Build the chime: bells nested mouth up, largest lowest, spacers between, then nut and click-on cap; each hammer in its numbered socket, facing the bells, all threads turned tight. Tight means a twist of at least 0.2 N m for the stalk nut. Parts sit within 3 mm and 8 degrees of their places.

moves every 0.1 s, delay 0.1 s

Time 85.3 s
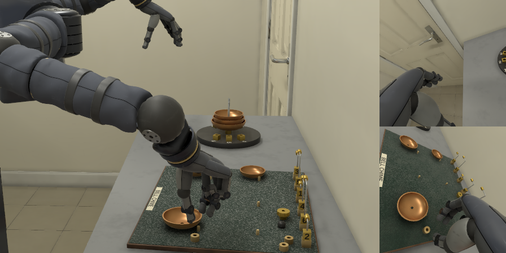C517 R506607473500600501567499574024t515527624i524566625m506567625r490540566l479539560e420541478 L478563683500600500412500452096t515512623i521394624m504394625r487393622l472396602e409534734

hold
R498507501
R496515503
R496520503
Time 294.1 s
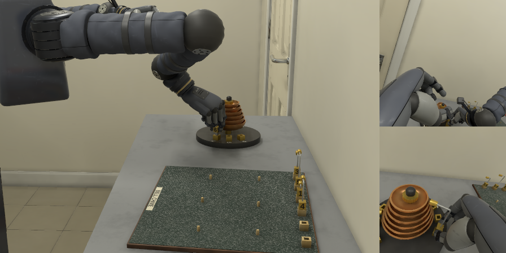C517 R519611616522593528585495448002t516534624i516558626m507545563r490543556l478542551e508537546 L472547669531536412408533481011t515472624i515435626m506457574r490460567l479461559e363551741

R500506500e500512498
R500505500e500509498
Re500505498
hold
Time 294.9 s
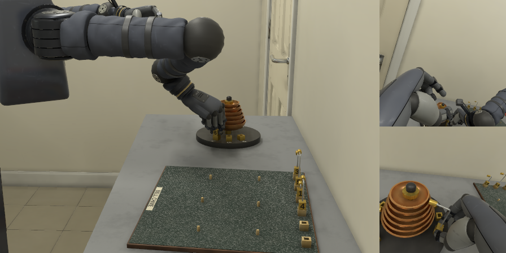C517 R519613616522594527585495448003t516534624i516558626m507545563r490543556l478542551e508541545 L472547669531536412408533481011t515472624i515435626m506457574r490460567l479461559e363551741

Rt500498500i500501500
Rt500497500i500502500
R500501500t500496500i500503500
Ri499504500
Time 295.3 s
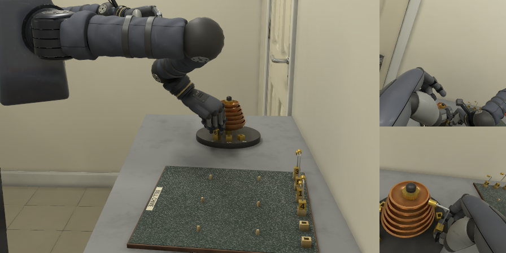C517 R519613616522594527585495448007t515531624i516560626m507545563r490543556l478542551e508541545 L472547669531536412408533481011t515472624i515435626m506457574r490460567l479461559e363551741

Rt500499500i499504499m500500502r500499502l500499501
Rm500501504r500500504l501498505
Rm500500505r500499503l500499503
Rm499498507r501497504l501498503
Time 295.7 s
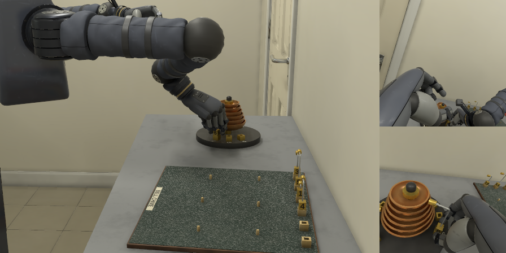C517 R519614616522594527585495448011t515529624i515564625m507545566r490542559l478540554e508541545 L472547669531536412408533481011t515472624i515435626m506457574r490460567l479461559e363551741

R498496496r500498504l501498503
R493490491i500499500m500499504r500498504
R489482483m500500502r500500502
R486475475m500500502r500500502l500500501
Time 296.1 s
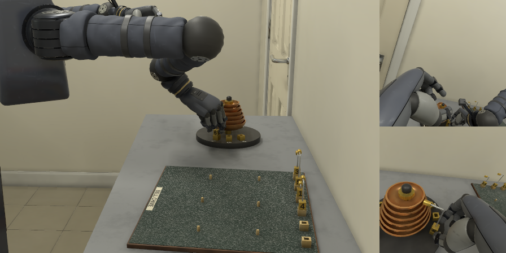C517 R517611614522594527585495448010t515529624i515565625m506543572r490539564l479538557e507541543 L472547669531536412408533481011t515472624i515435626m506457574r490460567l479461559e363551741

R493475467500501501500l500500501
R507481460501502501500e479490451
R521490457501503502500r500501501l500501501e473493446
R529497457500503502500e471499450
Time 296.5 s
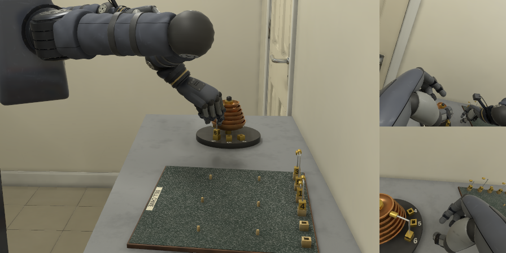C517 R517602599522593528584496447009t515529624i515564625m506543574r490540565l479538559e502536527 L472547669531536412408533481011t515472624i515435626m506457574r490460567l479461559e363551741

R530500457500502502500e468504453
R528500456e465506456
R523500453500498501500e459509457
R519499451500496501500
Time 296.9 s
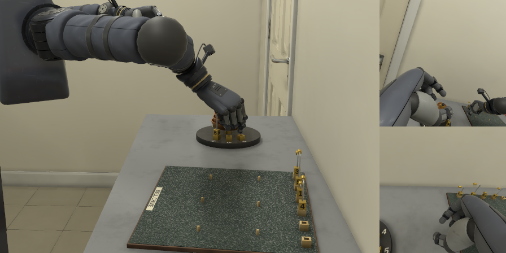C517 R529602580520594528583499445009t515529624i515564625m506543574r490541566l478539559e488537506 L472547669531536412408533481011t515472624i515435626m506457574r490460567l479461559e363551741

R515499449501495500500
R512499449500493500500
R510498448500492500500
R508498448500492500500
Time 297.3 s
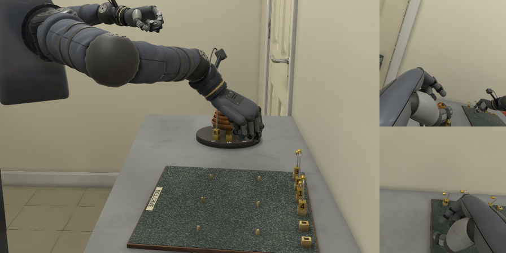C517 R536601559516594530588500453009t515529624i515564625m506543574r490541566l478539559e468543489 L472547669531536412408533481011t515472624i515435626m506457574r490460567l479461559e363551741

R507498448500492500500e454513484
R507499448500491500500e458513488
R508499448500491500500e466509492
R508499448499491499500e474503495
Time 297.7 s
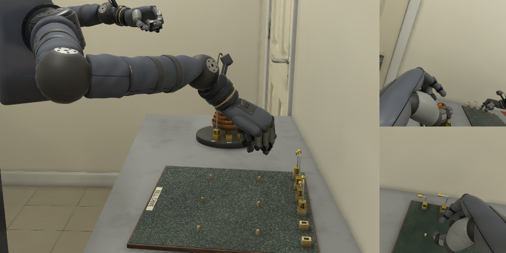C517 R539601537512594532593501464009t515529624i515564625m506543574r490541566l478539559e448548481 L472547669531536412408533481011t515472624i515435626m506457574r490460567l479461559e363551741

R508498448499491499500e481501497
R507498448499491500500e486501498
R507499448500491500500e492501499
R508499448500491500500e499503500
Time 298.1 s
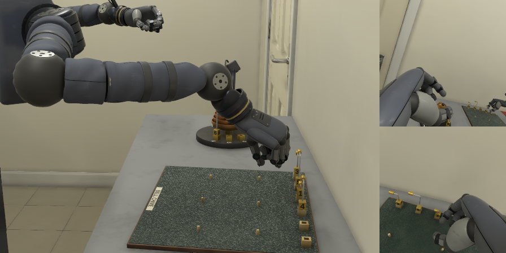C517 R543600515508594533597500476009t515529624i515564625m506543574r490541566l478539559e439549480 L472547669531536412408533481011t515472624i515435626m506457574r490460567l479461559e363551741

R515503454499492500500e511503502
R525507467499493500500e526499504
R530510481e532496506
R527510493
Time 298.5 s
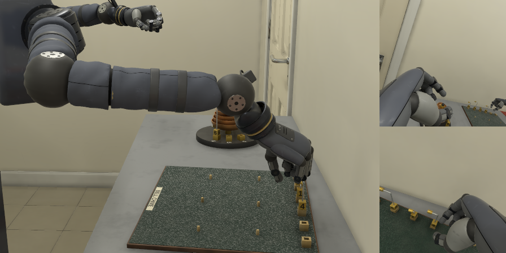C517 R551602498504594534599500487009t515529624i515564625m506543574r490541566l478539559e443550480 L471547669531536412408533481011t515472624i515435626m506457574r490460567l479461559e363551741

R518506500
R507503501
hold
hold
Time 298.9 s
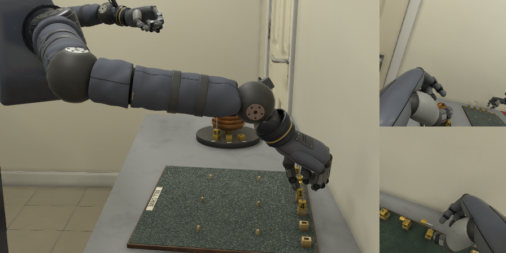C517 R557604497504594534599500487009t515529624i515564625m506543574r490541566l478539559e452548483 L472547669531536412408533480011t515472624i515435626m506457574r490460567l479461559e363551741

hold
R500508503
R500515505
R500520506
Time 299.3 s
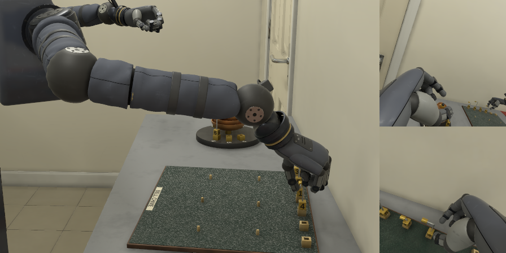C517 R557606498504594534599500487009t515529624i515564625m506543574r490541566l478539559e452548483 L472547669531536412408533481011t515472624i515435626m506457574r490460567l479461559e363551741

R500520507
R500517506
R500512504
R500506502
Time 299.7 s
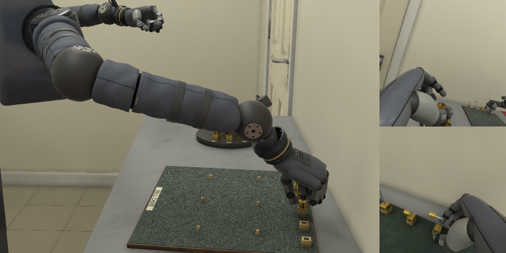C517 R557614500504594534599500487009t515529624i515564625m506543574r490541566l478539559e454548483 L472547669531536412408533481011t515472624i515435626m506457574r490460567l479461559e363551741

hold
hold
Rt500504500i501496500
Ri501495500
Rt499504500i500495500
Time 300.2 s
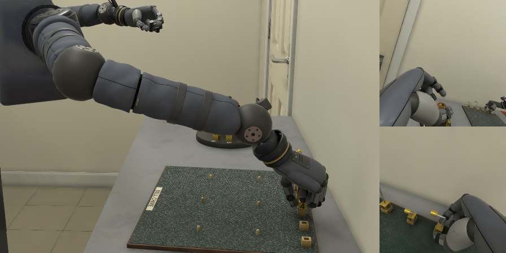C517 R557615500504594534599500487006t516531624i516562626m506543574r490541566l478539559e454547483 L472547669531536412408533481011t515472624i515435626m506457574r490460567l479461559e363551741

Rt499504500i500495500
Rt500501500i500498500
Rt501506498i501494498m500500499r500500499
Rt501511496i502489495m500500497r500500497l501500497
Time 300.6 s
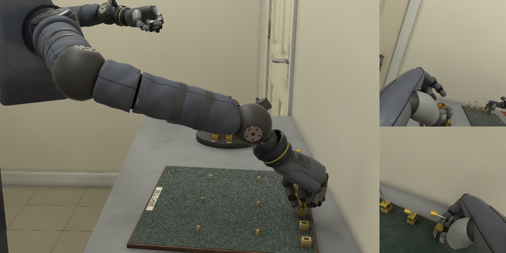C517 R557615500504594534599500487003t515533625i516559626m506543574r490541566l478539559e454547483 L472547669531536412408533481011t515472624i515435626m506457574r490460567l479461559e363551741

Rt501514495i502487494
Ri502487495m500500497r500500497
Rt501514496m500500497r500500497l501501498
Rm500500497l501501498
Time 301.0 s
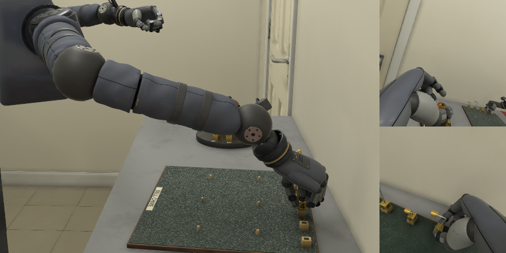C517 R557615500504594534599500487002t515534624i516558625m506543570r490540562l479539556e454547483 L472547669531536412408533481011t515472624i515435626m506457574r490460567l479461559e363551741

Rm500500497r500500497l500500498
Rm500500497l500500498
R500499500m500500497r500501497l500500498
R500494500
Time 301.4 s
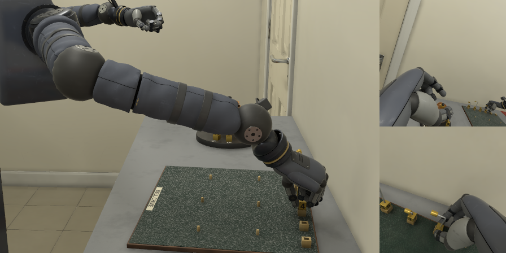C517 R557615500504594534599500487002t515535624i516558625m507544567r490540559l479540553e454547483 L472547669531536412408533481011t515472624i515435626m506457574r490460567l479461559e363551741

R499488501m500500497r499501498l500501498
R493484501
R486482502
R474480508500499500500m500501499r500501499l500501499e471508493
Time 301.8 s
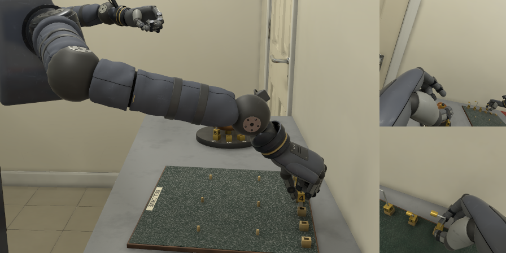C517 R555610501504594533599500487002t515535624i516558625m507544563r490541557l478541551e452548483 L472547669531536412408533481011t515472624i515435626m506457574r490460567l479461559e363551741

R467480517501497500500
R470486532501495500500
R478493545500492500500
R484498552500491501500e499499500
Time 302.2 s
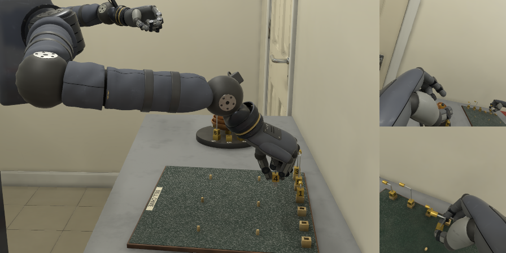C517 R543603510503594534600500492002t515535624i516558625m507545563r490542556l478542551e440550480 L471547669531536412408533481011t515472624i515435626m506457574r490460567l479461559e364551741

R487500552500491501500e502500500
R486500552501491500500e507497501
R486500552501491500500e509497501
R488500553500491500500e516498503
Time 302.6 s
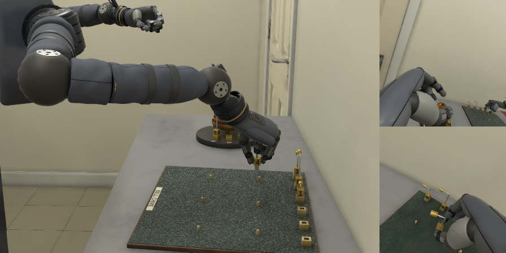C517 R537603532498594534600500505002t515535624i516558625m507545563r490542556l478542551e441549480 L472547669531536412408533481011t515472624i515435626m506457574r490460567l479461559e363551741

R492500554500491500500
R496500554500491500500
R499500554500491500500
R502500553500491500500
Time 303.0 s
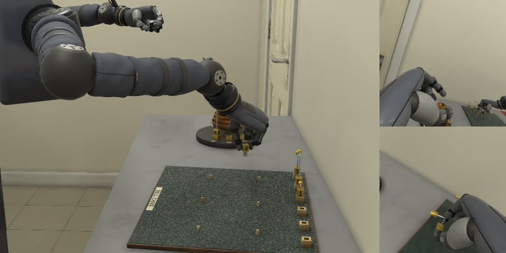C517 R533603555494594533598500518002t515535624i516558625m507545563r490542556l478542551e450547482 L472547669531536412408533481011t515472624i515435626m506457574r490460567l479461559e363551741

R505499553501491500500
R509499553501491500500
R512500553500491500500
R513500553500491500500
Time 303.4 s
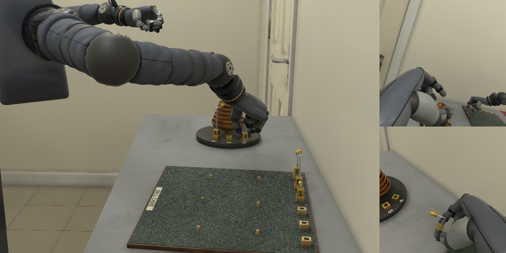C517 R535603578489594532595500531002t515535624i516558625m507545563r490542556l478542551e468542489 L472547669531536412408533480011t515472624i515435626m506457574r490460567l479461559e363551741

R513499552500491500500
R510500552500492500500e539489536
R507502551500493499500
R500505544500495499500
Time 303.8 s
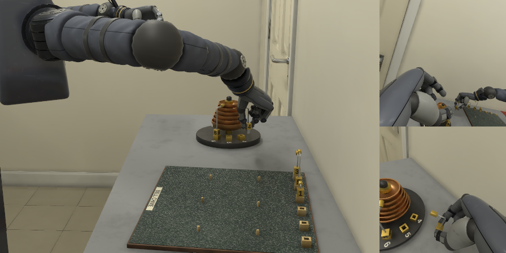C517 R540603601485594530590501543002t515535624i516558625m507545563r490542556l478542551e486538504 L472547669531536412408533480011t515472624i515435626m506457574r490460567l479461559e363551741

R493510535
R490512524
R491513516501500500500
R495508508
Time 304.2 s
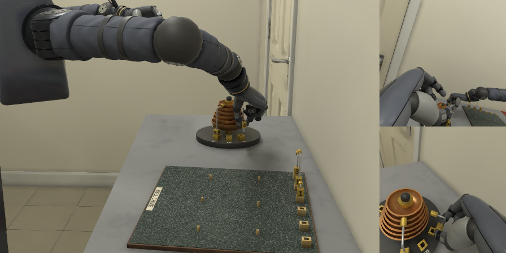C517 R537608614484594530589500546002t515535624i516558625m507545563r490542556l478542551e495538515 L472547669531536412408533480011t515472624i515435626m506457574r490460567l479461559e363551741

Rt502513496r500501500
R500500500
hold
hold
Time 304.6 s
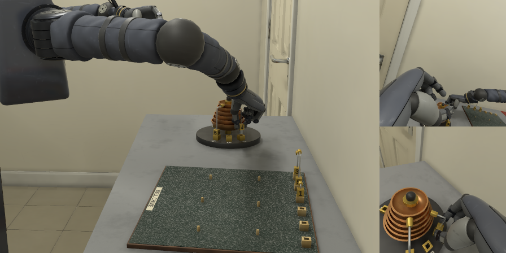C517 R536609616484594530589500546002t515535624i516558625m507545563r490543556l478542551e496539517 L472547669531536412408533481011t515472624i515435626m506457574r490460567l479461559e363551741

R501501500
R502503500500500501500
R502505500
R501505499
R500503499
